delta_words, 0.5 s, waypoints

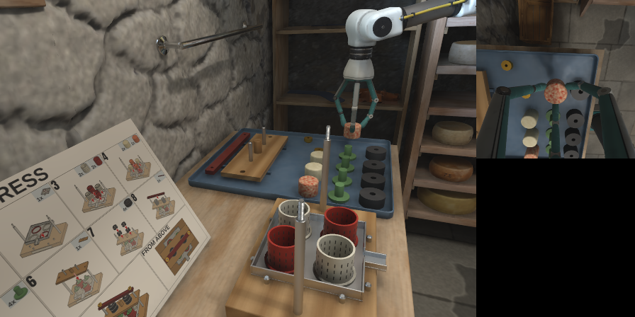R 337 357 933, 0 100 0, 64 0 -77, 45, tips 0 -29 199, 25 15 200, -25 14 199. Base. Camera 453, -3 43 90, 100 6 0

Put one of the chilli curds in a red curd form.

R left 129 up 50 near 163 ccw 14 close 15t500506499i493495498m507496498 B500500500
